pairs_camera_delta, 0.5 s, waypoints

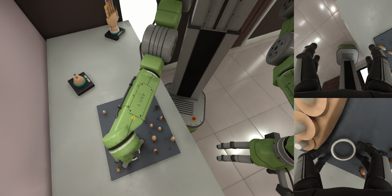R -66 231 575, 1 48 88, 58 -72 39, 71, tips 18 -43 147, 18 44 147, -18 44 147, -18 -44 147. L 312 192 428, 1 48 88, -97 -20 13, 126, tips 18 74 147, 18 -74 147, -18 -74 147, -18 74 147. Base. Camera 638, -1 -48 -87

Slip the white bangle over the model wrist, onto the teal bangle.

R: position x=+1 y=+1 z=+2 rotation rx=-0.1 ry=+0.0 rz=+0.0 grip=-17 thumb thumb_x=+0 thumb_y=+11 thumb_z=+0 index index_x=+0 index_y=-11 index_z=+0 middle middle_x=+0 middle_y=-11 middle_z=+0 ring ring_x=+0 ring_y=+11 ring_z=+0 | L: position x=+0 y=+0 z=+0 rotation rx=-0.1 ry=+0.0 rz=+0.0 | base forward=+0 left=+0 turn_left=+0.0
